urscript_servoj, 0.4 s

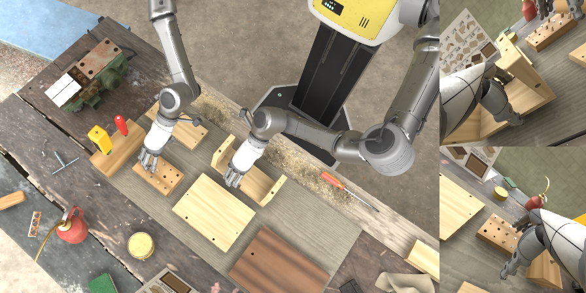R joints 67 53 -97 95 32 -46 90, 721 -236 887, 0 0 -100, 100 -1 0, 104, tips 9 -10 133, 25 111 135, 6 111 136, -11 112 132. L joints 76 26 -111 102 27 -69 121, 598 -21 851, 0 0 -100, -100 0 0, 83, tips 11 -2 135, 26 -101 136, 7 -102 136, -11 -97 132. Torso joints 811. Base. Camera 999 182 2055, -33 -23 -92, -61 79 2
servoj([1.1661, 0.9336, -1.6959, 1.6521, 0.5502, -0.7963, 1.5686]) # right
rq_move(0) # right
set_thumb([0.009, -0.010, 0.133]) # right
set_index([0.025, 0.111, 0.135]) # right
set_middle([0.006, 0.111, 0.136]) # right
set_ring([-0.011, 0.112, 0.132]) # right
servoj([1.3267, 0.4530, -1.9301, 1.7883, 0.4765, -1.1974, 2.1092]) # left
rq_move(50) # left
set_thumb([0.011, -0.002, 0.135]) # left
set_index([0.026, -0.101, 0.136]) # left
set_middle([0.007, -0.102, 0.136]) # left
set_ring([-0.011, -0.097, 0.132]) # left
set_torso([0.811])
set_base([0.000, 0.000, 0.0000])

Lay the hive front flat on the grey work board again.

servoj([1.1585, 0.9305, -1.6932, 1.6489, 0.5357, -0.7968, 1.5738]) # right
rq_move(1) # right
set_index([0.025, 0.112, 0.135]) # right
set_middle([0.006, 0.112, 0.136]) # right
servoj([1.3281, 0.4535, -1.9301, 1.7912, 0.4789, -1.2011, 2.1080]) # left
rq_move(86) # left
set_thumb([0.011, -0.047, 0.130]) # left
set_index([0.023, -0.072, 0.135]) # left
set_middle([0.006, -0.085, 0.134]) # left
set_base([0.000, 0.000, 0.0001])
